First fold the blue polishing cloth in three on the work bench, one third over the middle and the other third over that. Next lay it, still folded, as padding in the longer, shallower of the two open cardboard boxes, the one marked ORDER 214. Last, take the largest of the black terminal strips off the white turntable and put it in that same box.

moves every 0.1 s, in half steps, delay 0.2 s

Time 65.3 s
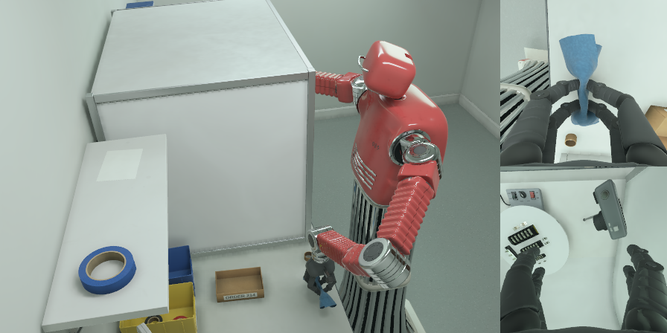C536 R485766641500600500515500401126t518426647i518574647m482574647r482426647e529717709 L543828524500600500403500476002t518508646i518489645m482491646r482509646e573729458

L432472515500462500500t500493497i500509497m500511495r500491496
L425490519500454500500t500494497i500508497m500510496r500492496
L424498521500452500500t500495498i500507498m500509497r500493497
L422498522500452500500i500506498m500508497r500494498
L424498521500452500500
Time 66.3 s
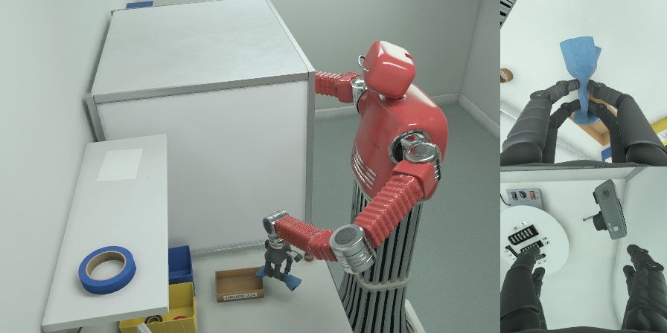C536 R485766641500600500515500401126t518426647i518574647m482574647r482426647e529717709 L504819533500600500447500415003t518508646i518489646m482491646r482510646e552731475

L426498521500454503500
L426498521500454503500i500503499
L430498519498454501500m500504499r500497499
L438498517500462500500t500498499i500502499m500503499r500498499
L454496511501472502500
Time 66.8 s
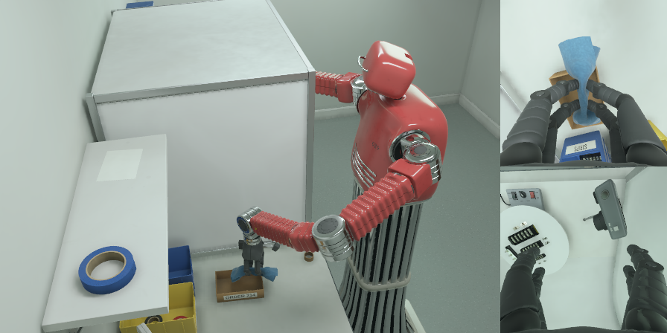C536 R484766641500600500515500401126t518426647i518574647m482574647r482426647e529717709 L485820538500600500485500401003t518508646i518489646m482491646r482510646e544733487

L473496507500482503500i500501500m500502499r500499500
L490498503t500499500
hold
hold
hold
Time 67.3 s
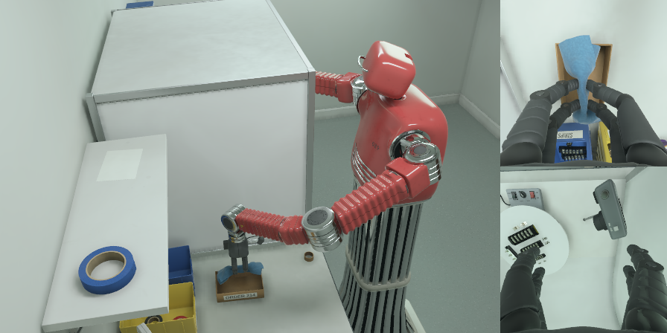C536 R484766641500600500515500401126t518426647i518574647m482574647r482426647e529717709 L475820541500600500509500400004t518508646i518488646m482491647r482511647e539735497

hold
hold
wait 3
L497512500i500501500
L493530500
L493542500500498500500
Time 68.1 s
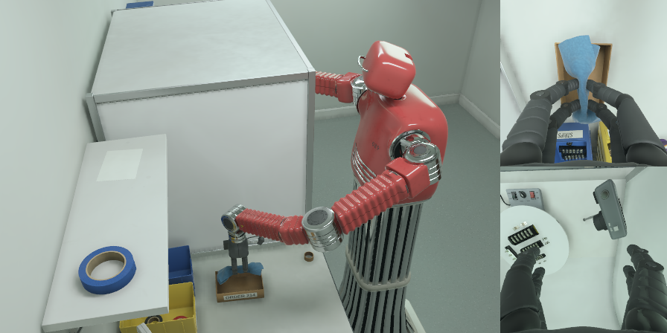C536 R484766641500600500515500401126t518426647i518574647m482574647r482426647e529717709 L474820541499600500508500400004t518508647i518488647m482491647r482511647e539735497

L494540502
L498536501e495512521
L501532502e496510518
L499526498e501514514
L500528500
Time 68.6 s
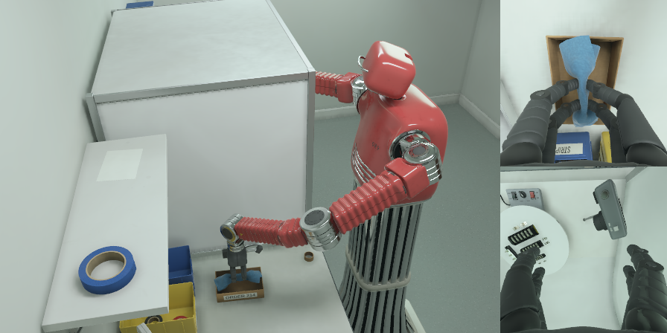C536 R485766641500600500515500401126t518426647i518574647m482574647r482426647e529717709 L473832541500600500509500400004t518508647i518488647m482491647r482511647e539741503

L503528500
L503528500
L503526500
L503522500
L502512499
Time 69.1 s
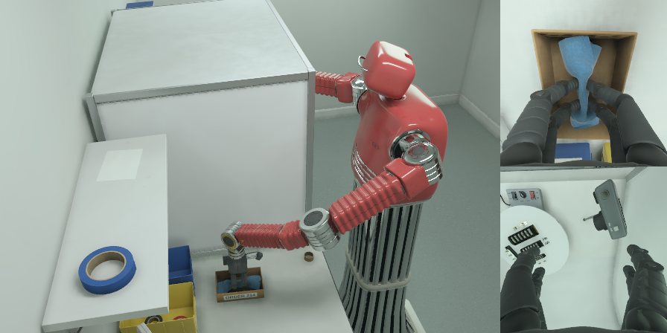C536 R484766641500600500515500401126t518426647i518574647m482574647r482426647e529717709 L473839541500600500509500400004t518508647i518488647m482491647r482511647e539745507

L500502500
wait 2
Lm500501500
Lt500503500i500498500m500497500r500503500
Lt500511500i500492500m500490500r500509500
Lt500516500i500488500m500485500r500514500
Lt500514500i500489500
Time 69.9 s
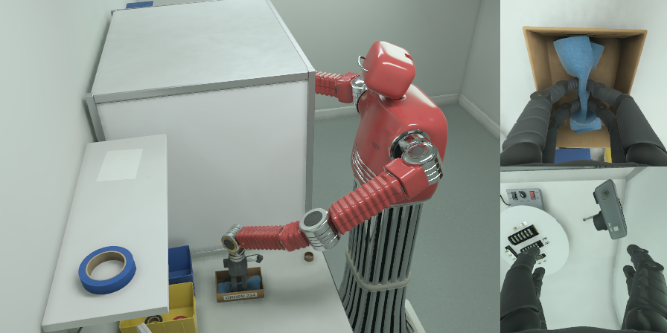C536 R484766641500600500515500401126t518426647i518574647m482574647r482426647e529717709 L473842541500600500509500400004t518508647i518488647m482490647r482511647e539747509

hold
Lm500496500
hold
Li500498500m500498500r500503500
hold
Lm500497500r500504500
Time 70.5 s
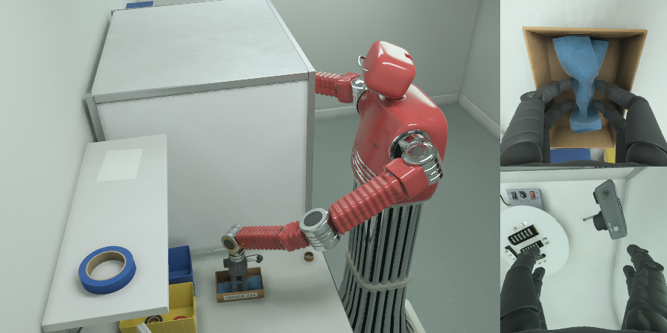C536 R484766641500600500515500401126t518426647i518574647m482574647r482426647e529717709 L473842541500600500509500400033t518525647i518476647m482476646r482522646e539747509

Li500497500
Lr500505500
L501494502r500506501
L503492500i500497500m500496500r500507501
L502490499
L502488499i500496500r500508501
L500484500m500495501
L500480500r500509501
L502476499i500495501m500494501
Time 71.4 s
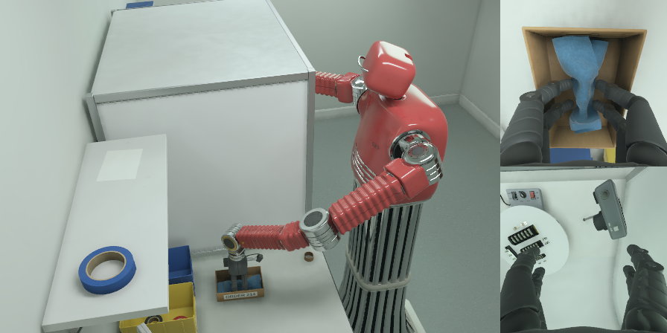C536 R484766641500600500515500401126t518426647i518574647m482574647r482426647e529717709 L473841541500600500509500400033t518525647i518476646m482477646r482522646e539746508

L503474500r500510501
L503470500r500511501
L503462500m500494501
L506446498i500495501r500512501
L515432497
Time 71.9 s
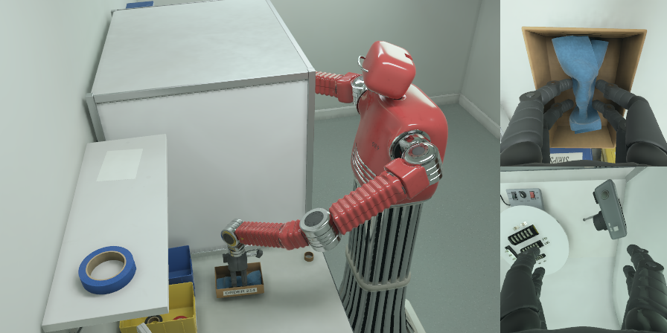C536 R484766641500600500515500401126t518426647i518574647m482574647r482426647e529717709 L473835541499600500509500400033t518525647i518476646m482476646r482522646e539743505

L533426488m500494501r500513501e510456441
L550428484
L547440486i500495500r500514501
L533460491r500514501
L516480496m500493500r500515501
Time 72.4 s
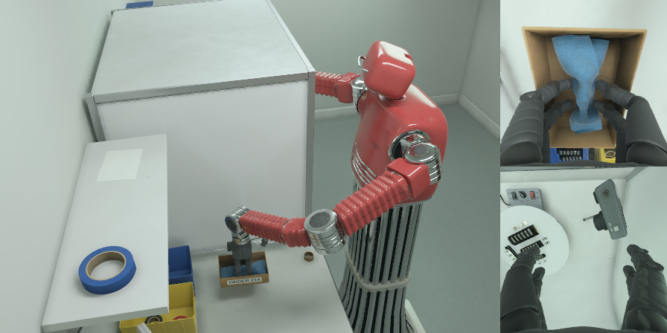C536 R484766641500600500515500401126t518426647i518574647m482574647r482426647e529717709 L479818539499600500509500400033t518525647i518476647m482476647r482522646e542733491

L504490499
Li500493501
Lm500492501r500516501
L501500502
L492514503i500493501m500491501
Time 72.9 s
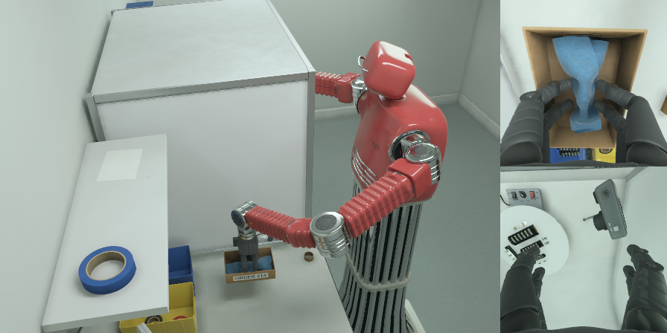C536 R484766641500600500515500401126t518426647i518574647m482574647r482426647e529717709 L483813537499600500509500400032t518525647i518476646m482477646r482523646e544731487

L484530504r500517501
L474546509i500492501
L469554512m500491501r500518501
L468558513i500492500
L469558512
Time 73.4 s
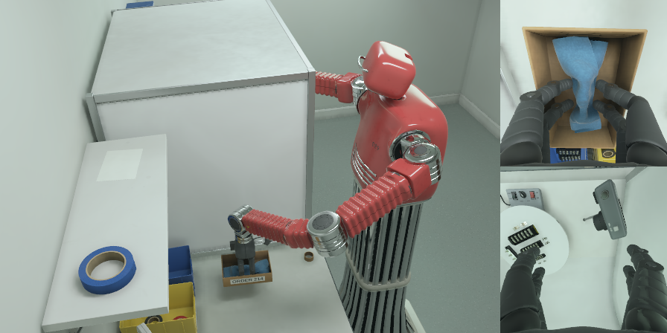C536 R484766641500600500515500401126t518426647i518574647m482574647r482426647e529717709 L479821539500600500509500400033t518525647i518476647m482476647r482523646e541736494

L480552507m500490501r500519501
L491546504
L497540502i500491501
L500534503r500520501e498514524
L503526500
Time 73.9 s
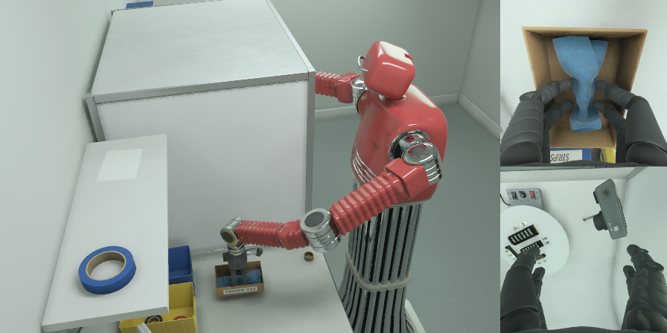C536 R484766641500600500515500401126t518426647i518574647m482574647r482426647e529717709 L473835541500600500509500400032t518525647i518476646m482476647r482523647e539744505

L502514499i500490501
L502506499m500489501r500521501
hold
hold
Lm500489500
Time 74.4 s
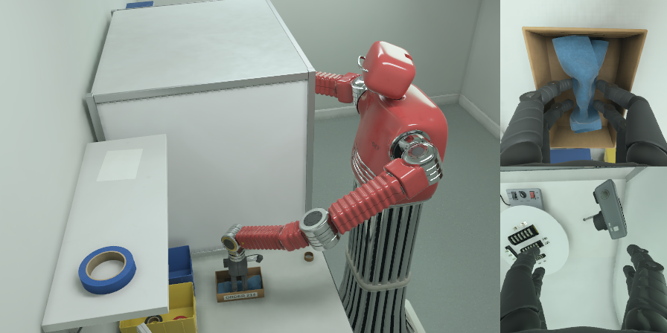C536 R484766641500600500515500401126t518426647i518574647m482574647r482426647e529717709 L473842541500600500509500400033t518525647i518476646m482476647r482523647e539746509

Li500489501r500521500
Lt500498500i500496501m500496500r500509501
Lt500494500i500503501m500502501r500499500
Lt500494498i500507498m500506498r500493498
Lt500487495i500520493m500519494r500480493
Lt500480491i500530486m500530486r500468486
Lt500486495i500521492m500521492r500478491
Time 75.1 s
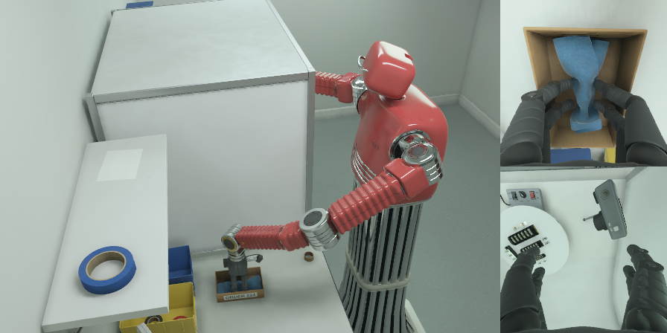C536 R484766641500600500515500401126t518426647i518574647m482574647r482426647e529717709 L472842541500600500509500400026t518521647i518478647m482478647r482523647e539746509

Lt500495500i500506499m500507498r500492498
Lt500498501i500500502m500503501r500497501
Lt500499501i500498502m500501501r500499501
L503486500i500498502m500500501r500500501
L503474500t500500501i500497502m500500501r500500501
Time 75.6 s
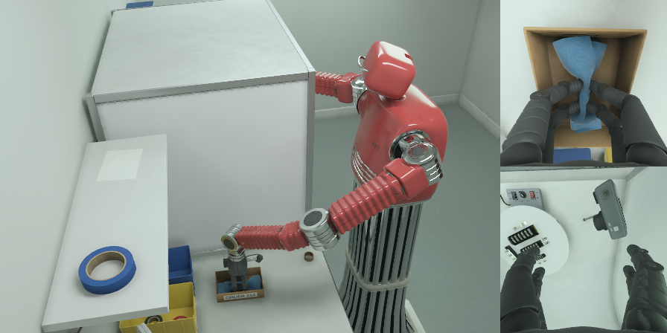C536 R484766641500600500515500401126t518426647i518574647m482574647r482426647e529717709 L472842541500600500509500400003t518512645i518492643m482490644r482509644e539746509

L502464499t500501501i500497502m500499501r500501501
L502462499m500499501r500501501
L500462500m500499501r500501501
L500466500i500499501m500499501r500501501
L503478500i500499501
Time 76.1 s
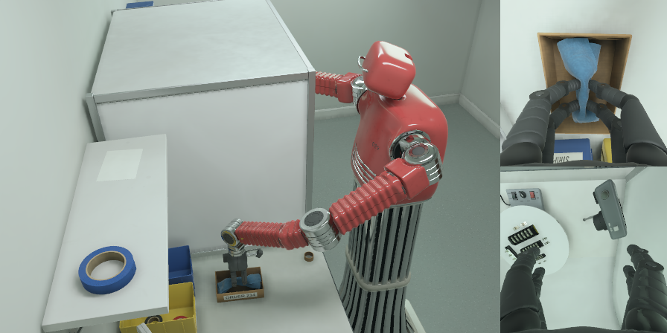C536 R484766641500600500515500401126t518426647i518574647m482574647r482426647e529717709 L473835541499600500509500400007t518513646i518489645m482489645r482510645e539743505

Lm500499500r500501500
Li500499500
hold
hold
hold
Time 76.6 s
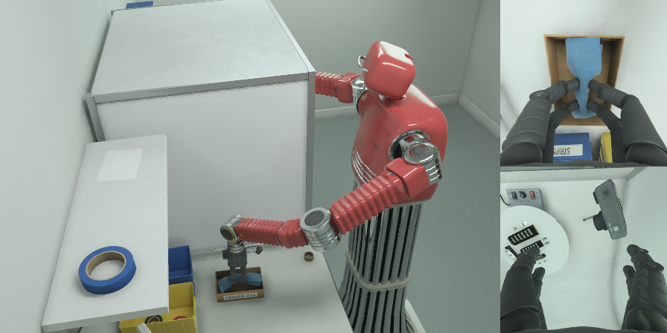C536 R484766641500600500515500401126t518426647i518574647m482574647r482426647e529717709 L473831541500600500509500400009t518513646i518488646m482488646r482511646e539741503

hold
L501508502
L501518502
L503522500
L503522500
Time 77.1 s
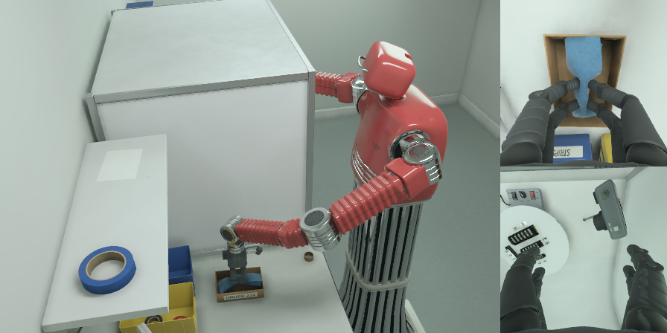C536 R485766641500600500515500401126t518426647i518574647m482574647r482426647e529717709 L473833541500600500509500400009t518513646i518487646m482487646r482511646e539742504

L502522499
L502522499
L501522502
L501518502
L503510500
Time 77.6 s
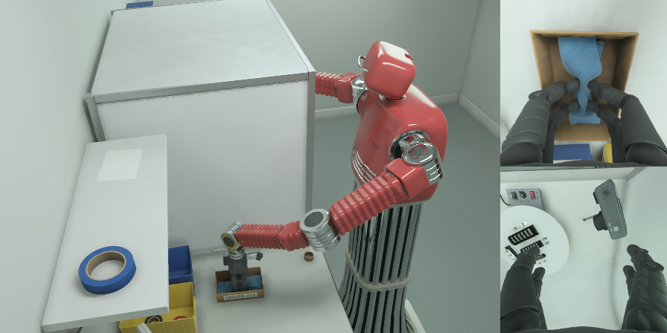C536 R484766641500600500515500401126t518426647i518574647m482574647r482426647e529717709 L473840541500600500509500400009t518513646i518487646m482487646r482511646e539746507

hold
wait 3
Lt500501501i500499501m500499501r500501501
Lt500504501i500496501m500496501r500505501
Lt500507501i500493501m500492501r500509501
Lt500508500i500492500m500492500r500509500
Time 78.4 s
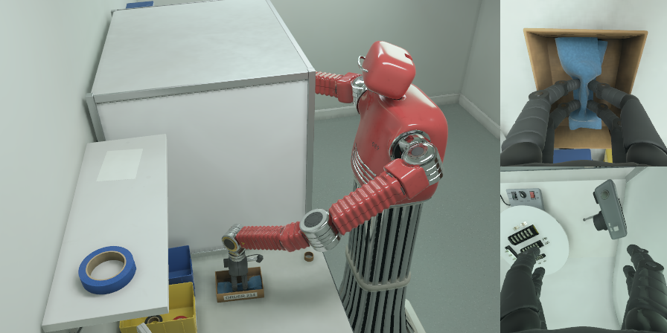C536 R484766641500600500515500401126t518426647i518574647m482574647r482426647e529717709 L473842541500600500509500400010t518513646i518487646m482487646r482512646e540747509

Lm500494500r500508500
hold
Lr500502500
hold
hold
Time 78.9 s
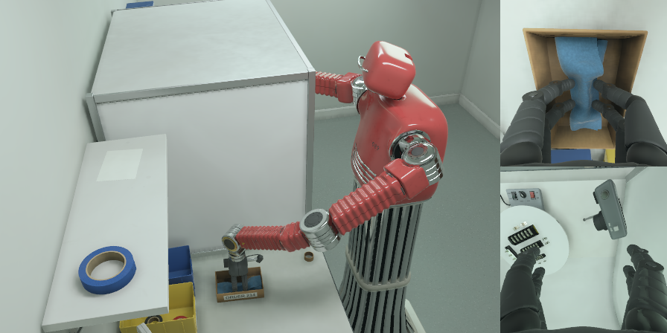C536 R484766641500600500515500401126t518426647i518574647m482574647r482426647e529717709 L473842541500600500509500400027t518522646i518479646m482479646r482522646e540747509

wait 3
L500492500
L500484500
L502476499
L503468500e495480486
L501464502e495476486
L501466502
L502476499
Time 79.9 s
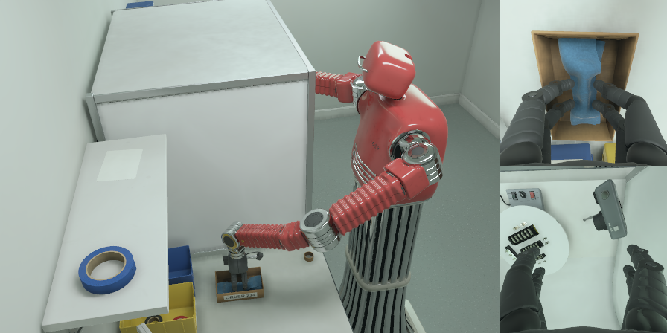C536 R484766641500600500515500401126t518426647i518574647m482574647r482426647e529717709 L473838541500600500509500400027t518522646i518479646m482479646r482522646e539745506

L500484497
hold
hold
hold
L501502502t500497500i500503500m500503500r500497500
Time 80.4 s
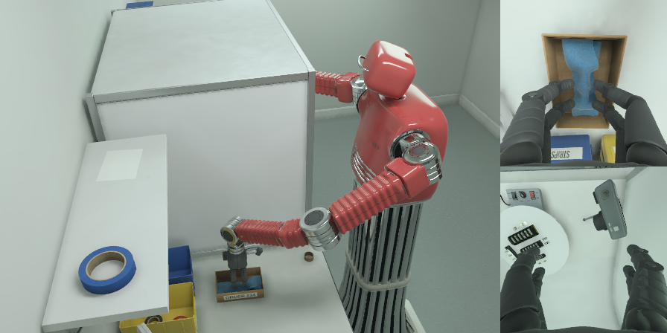C536 R484766641500600500515500401126t518426647i518574647m482574647r482426647e529716709 L473833541499600500509500400027t518522646i518479646m482479646r482522646e539742504

L500504500t500495500i500505500m500505500r500496500
L500506500r500496500
L502506499t500496500i500505500m500504500r500496500
L502506499i500503499m500503499r500497499
L499504498t500491497i500513495m500513495r500487496
L500510500t500499500i500501500m500501500r500498500
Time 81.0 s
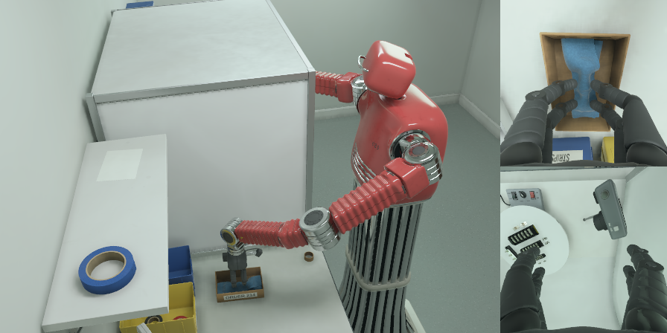C536 R484766641500600500515500401126t518426647i518574647m482574647r482426647e529716709 L472835541500600500509500400016t518516646i518484646m482484646r482517646e539743505

L500516500t500496499i500505499m500505499r500495499
L502518499t500504502i500495503m500494503r500504503
L503516500r500503502
L503516500
L501514502
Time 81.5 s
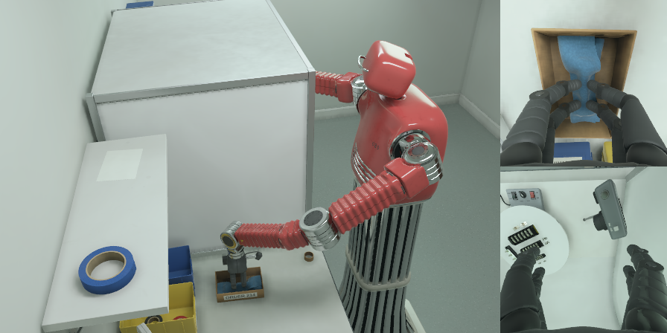C536 R484766641500600500515500401126t518426647i518574647m482574647r482426647e529716709 L472839541500600500509500400007t518512646i518489645m482489645r482512645e539745508

L500508500i500499500r500501500
hold
hold
Lt500501500i500497500m500498500r500502500
Lt501505500i500493500m500494500r500506500
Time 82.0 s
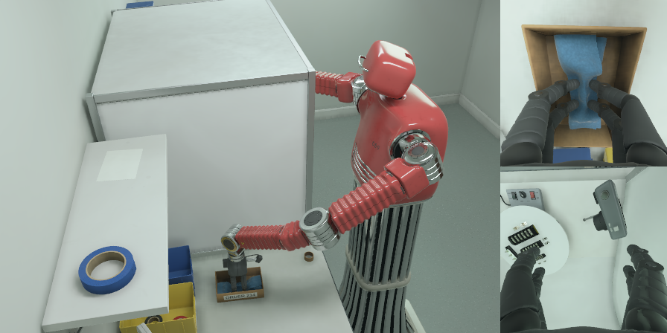C536 R485766641500600500515500401126t518426647i518574647m482574647r482426647e529716709 L472842541500600500509500400013t518515647i518486646m482485647r482514647e539747510

Lt501508500i500490500m500491500r500509500
Lt501508500i500490500m500491500r500510500
Lt500506499i500492500m500492500r500506500
Lt500502499r500501500
Lt500499500i500498500m500498500
Lt500491498i500509498m500510498r500491497
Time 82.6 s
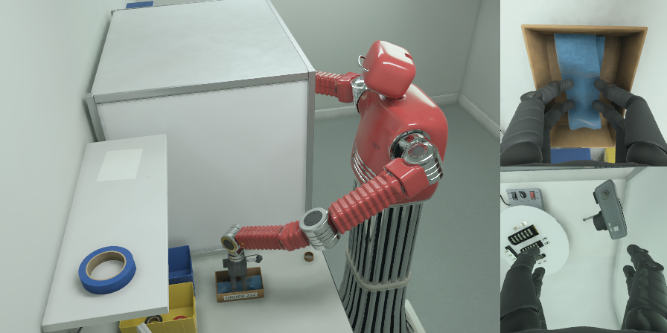C536 R485766641500600500515500401126t518426647i518574647m482574647r482426647e529716709 L472842541500600500509500400030t519523647i518477646m482478646r482522646e539747510

Lt500484495i500521493m500522493r500480492
Lt500479491i500530487m500531487r500471487
L503496500t500487495i500520492m500520492r500481492
L503488500t500496500i500506499m500508498r500493499
L502480499t500500502i500501502m500504500r500498501
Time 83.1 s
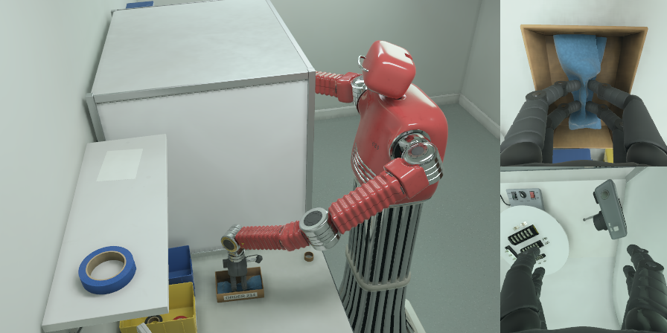C536 R484766641500600500515500401126t518426647i518574647m482574647r482426647e529716709 L472842541500600500509500400001t519510642i518492641m482491642r482508641e539747510

L500468500t500501502i500499502m500501501r500500502
L500460500i500498502m500500501r500501502
L500458500t500501502i500497502r500501502
L503466500i500496502m500499501r500502501
L503478500t500501501m500499501r500502501
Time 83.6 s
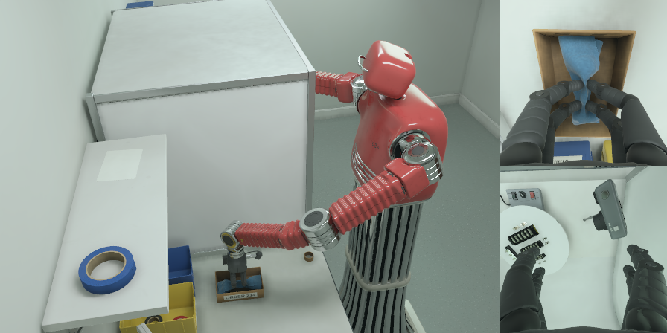C536 R484766641500600500515500401126t518426647i518574647m482574647r482426647e529716709 L472835541499600500509500400004t519511644i518491644m482490644r482509644e539743505

Lr500501501
Li500499501m500499501r500501501
Lt500506501i500495501m500494501r500506501
Lt500509501i500491501m500491501r500509501
Lt500509501m500491501r500509501
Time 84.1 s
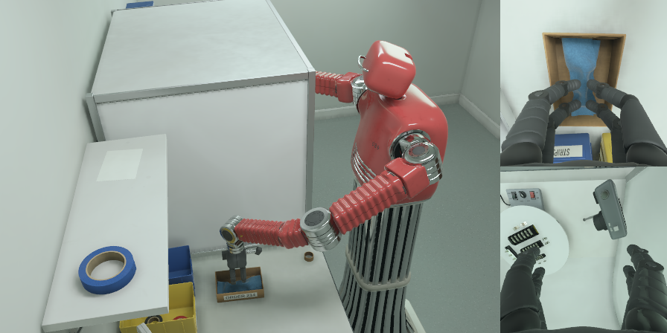C536 R484766641500600500515500401126t518426647i518574647m482574647r482426647e529716709 L472832541500600500509500400008t519512646i518488645m482489645r482511646e539742504

hold
R500496503501502502500t500502500i500499500m500499500r500501500 L502494499t500501500i500499500m500498500r500502500
R490492517502510506500t500505500i500495500m500495500r500505500 L502480499t500503500i500497500m500496500r500504500
R479486532503518510500t500508500i500492500m500492500r500508500 L506464498t500506500i500493500m500493500r500507500e496476481
R468486555504530516500t500510500i500490500m500490500r500510500 L515454494t500509500i500490500m500490500r500510500
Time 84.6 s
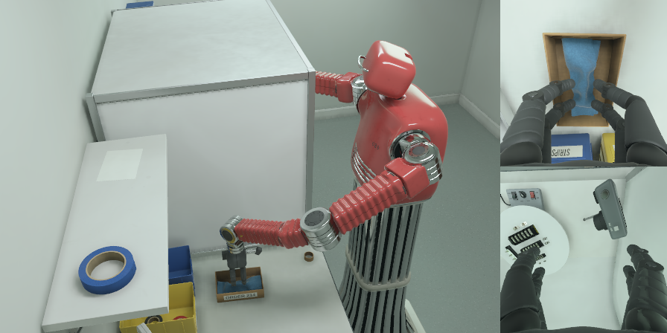C536 R484766641499600501514501401126t518427647i518573647m482573647r482427647e529716710 L472832541500600500509500400026t519521647i518479646m482479647r482521647e539741503

R463494571508540521500t500510500i500489500m500489500r500511500 L528452487t500510500i500489500m500489500r500511500
R468512575510544525500t500508500i500489500m500489500r500511500 L539458482i500492500
R474530578511546526500t500506500i500489500m500489500r500511500 L545464480
R486546579513548525500t500505500i500489500m500489500r500511500 L548468478
R493556579513548525500t500506500i500489500m500489500r500511500 L546470479
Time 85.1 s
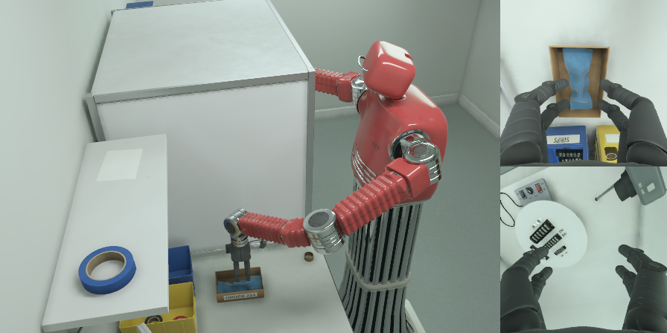C536 R475765656485599508484506401102t518440647i518559647m482559647r482441647e535716715 L477822538499600500509500400048t519532647i518468646m482468647r482532647e541735494

R500568579513546525500t500507500i500489500m500489500r500511500 L539474482
R504574578516546526500t500508500i500489500m500489500r500511500 L528480487
R510580579516546526500t500508500i500489500m500489500r500511500e522520514 L515488494
R512580578513544525500t500508500i500495500m500495500r500505500
R514578571512540523500t500509500i500496500m500496500r500504500
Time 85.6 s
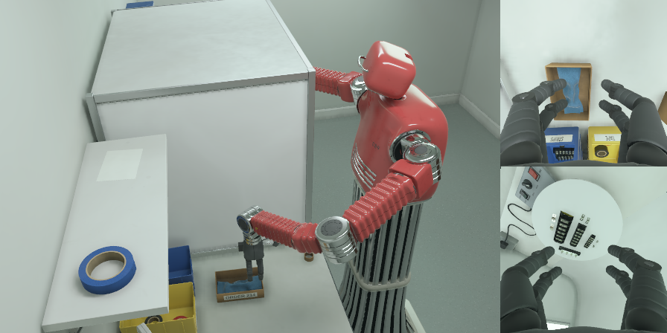C536 R473782678471591531442509419077t518450647i518543647m482543647r482457647e543721722 L488815533499600500509500400051t519533647i518466646m482466647r482534647e547731482

R517570564511536522500t500508500
R513550549508528519500t500502500i500492499m500492499r500508499
R511532532505518511500t500511498i500479495m500479495r500521495
R506516515504510505500t500503500i500500499m500500499r500500499
Rt500502500i500505501m500505501r500494501
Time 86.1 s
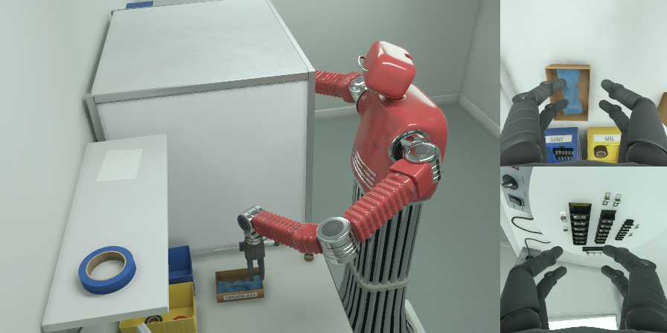C536 R476801697468580551416501445058t518462647i518536647m482536647r482464647e548728724 L488815533500600500509500400051t519533647i518466646m482466647r482534647e548731481

Ri500511502m500511502
hold
Ri500502500m500502500
hold
R502494499
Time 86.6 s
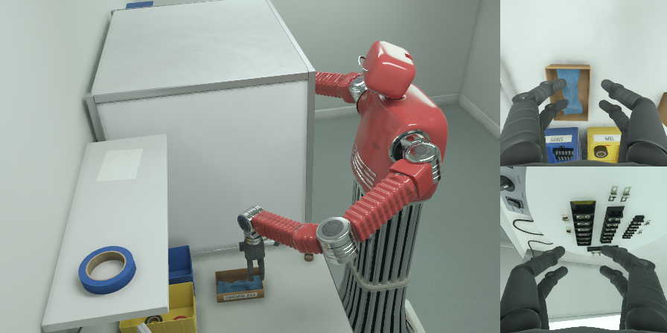C536 R476804699469579553414500449054t518465647i518535646m482535646r482464647e548729724 L488815533500600500509500400051t519533647i518466646m482466647r482534647e548731481

hold
hold
hold
R494516512t500501500i500499500m500499500r500502500
R488536524t500506499i500492499m500492499r500508499
R483550532t500502500i500499500m500499500r500502500
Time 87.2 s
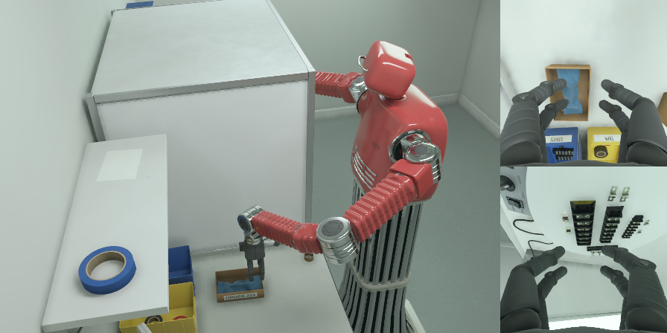C536 R476803699469579553414500449054t518465647i518535646m482535646r482464647e548729724 L488815533500600500509500400051t519533647i518466646m482466647r482534647e548731481

R483556532t500504499i500494499m500494499r500506499
R490548520t500499500i500502500m500502500r500498500
R497540510
R500534503i500503501m500503501
R502526499
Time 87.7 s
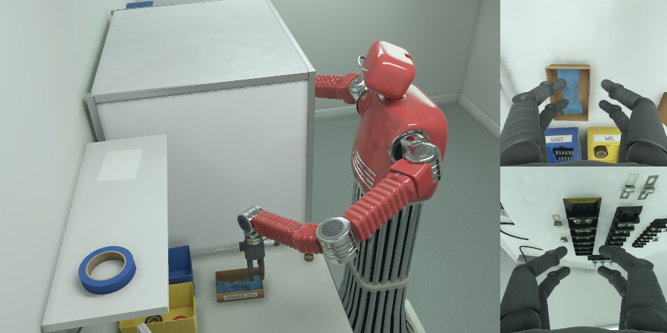C536 R472817706469579553414501449046t518468646i518531646m482531646r482469646e547734721 L488815533500600500509500400051t519533647i518466646m482466647r482534647e548731481

R503512500
hold
hold
hold
Rt500508502i500495501
